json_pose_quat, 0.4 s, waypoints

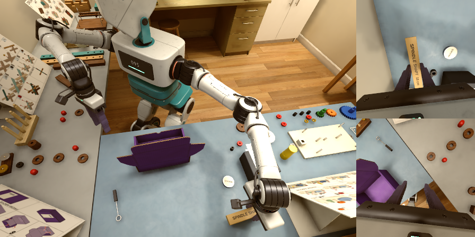R 447 48 160, 12 12 -99, -8 -99 -13, 60. L 389 716 66, -6 14 -99, -67 -74 -7, 30. Base. Camera 618 535 771, -50 -31 -81, -54 84 1
{"right": {"position": [0.447, 0.048, 0.160], "rotation": [0.063, -0.995, 0.042, -0.059], "gripper": 0.060}, "left": {"position": [0.389, 0.716, 0.066], "rotation": [0.056, -0.931, 0.355, 0.053], "gripper": 0.030}, "base": [0.000, 0.000, 0.000]}

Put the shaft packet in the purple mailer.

{"right": {"position": [0.446, 0.048, 0.160], "rotation": [0.063, -0.995, 0.042, -0.060]}, "left": {"position": [0.348, 0.676, 0.104], "rotation": [0.188, -0.913, 0.361, -0.022], "gripper": 0.016}, "base": [0.000, 0.000, 0.001]}
